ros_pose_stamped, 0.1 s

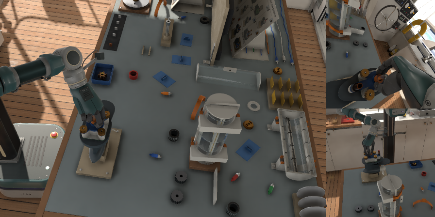R 469 -365 246, 0 -1 -100, 62 -79 1, 23, tips 15 26 124, 24 63 126, 6 66 125, -10 43 56, -22 42 51. Camera 596 -1042 1163, 9 62 -78, 100 -3 9
pose: {position: {x: 0.4690, y: -0.3653, z: 0.2457}, orientation: {x: 0.946, y: 0.325, z: -0.001, w: 0.005}}
gripper: {position: 0.0234}
thumb: {thumb_x: 0.0151, thumb_y: 0.0259, thumb_z: 0.1245}
index: {index_x: 0.0242, index_y: 0.0628, index_z: 0.1261}
middle: {middle_x: 0.0057, middle_y: 0.0659, middle_z: 0.1247}
ring: {ring_x: -0.0103, ring_y: 0.0430, ring_z: 0.0561}
little: {little_x: -0.0217, little_y: 0.0415, little_z: 0.0511}

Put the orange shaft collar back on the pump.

pose: {position: {x: 0.4690, y: -0.3654, z: 0.2460}, orientation: {x: 0.946, y: 0.325, z: -0.001, w: 0.005}}
gripper: {position: 0.0360}
thumb: {thumb_x: 0.0151, thumb_y: 0.0211, thumb_z: 0.1235}
index: {index_x: 0.0242, index_y: 0.0721, index_z: 0.1255}
middle: {middle_x: 0.0057, middle_y: 0.0713, middle_z: 0.1242}
ring: {ring_x: -0.0103, ring_y: 0.0419, ring_z: 0.0607}
little: {little_x: -0.0207, little_y: 0.0394, little_z: 0.0552}
